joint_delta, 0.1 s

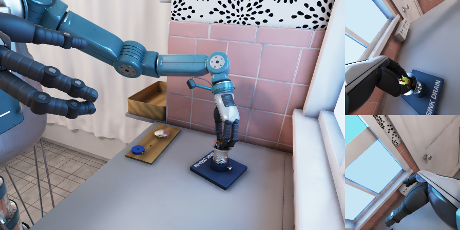R joints 40 -6 -31 134 -8 -109 112, 476 -20 396, 57 75 -33, 67 -66 -34, 96, tips 15 -12 123, 21 106 124, 4 106 125. L joints 51 35 -20 53 69 -75 -58, 584 374 109, 0 0 -100, -67 74 0, 18, tips 16 -30 124, 23 -62 125, 6 -63 125. Torso joints 372. Base. Camera 695 -228 469, -37 82 -43, 90 43 3

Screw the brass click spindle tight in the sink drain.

L490504503519493508528486t501499500i500500500 B500500500
